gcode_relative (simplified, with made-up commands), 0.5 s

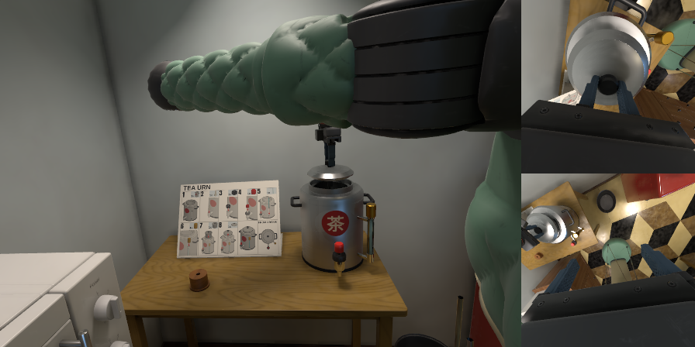R 687 1 704, 0 0 -100, 0 -100 0, 110. L 736 356 366, 0 0 -100, -95 -30 0, 33. Base. Camera -262 317 595, 93 27 -25, 26 -96 -8

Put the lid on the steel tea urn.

T1 G91 G1 X0.1 Y-0.3 Z0.0
T2 G91 G1 X0.2 Y-0.2 Z-25.9 A0.0 B0.0 C0.0 S0.3
